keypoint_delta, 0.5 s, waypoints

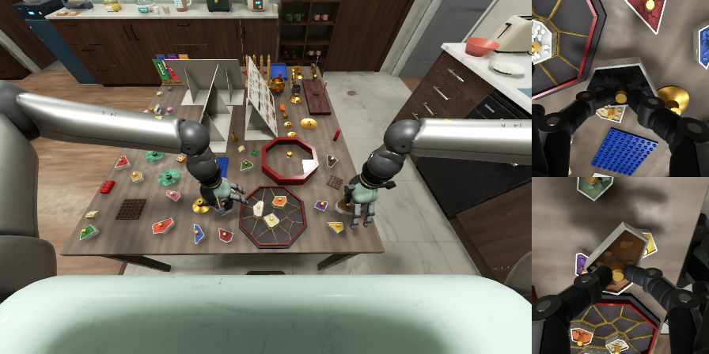R 303 584 276, 1 100 -3, 16 -3 -99, 8, tips 0 -16 144, 23 77 145, 0 10 147, -23 77 145. L -154 582 280, 2 100 2, -95 2 -31, 8, tips 0 15 144, 23 -81 144, 0 -11 146, -23 -81 144. Base. Head 0 56. Camera 725, 0 83 56, 100 0 0

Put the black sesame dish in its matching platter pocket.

R501500500501500492498500509t500510496i500500500m500484493r500500500 L676507593510500508496500486t500490496i500500500m500515493r500500500 B500500500 E501499
